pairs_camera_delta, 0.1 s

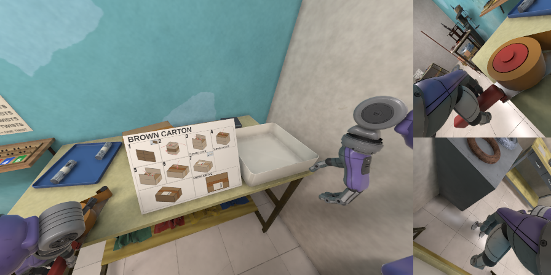R 342 132 411, -30 48 83, 22 88 -43, 60, tips 15 9 124, 21 84 125, 4 84 125, -13 85 121. L -413 362 390, 2 89 46, 99 -7 10, 35, tips 15 -21 124, 21 -71 125, 4 -72 125, -12 -73 122. Base. Camera 547, 0 -80 -60

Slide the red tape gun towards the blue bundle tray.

R: grip=+1 thumb thumb_x=+0 thumb_y=+1 thumb_z=+0 index index_x=+0 index_y=+0 index_z=+0 ring ring_x=+0 ring_y=+0 ring_z=+0 | L: position x=+0 y=+0 z=+0 grip=-8 thumb thumb_x=+0 thumb_y=-4 thumb_z=+0 index index_x=+0 index_y=+5 index_z=+0 middle middle_x=+0 middle_y=+5 middle_z=+0 ring ring_x=+0 ring_y=+6 ring_z=+0 | base forward=+0 left=+0 turn_left=+0.0
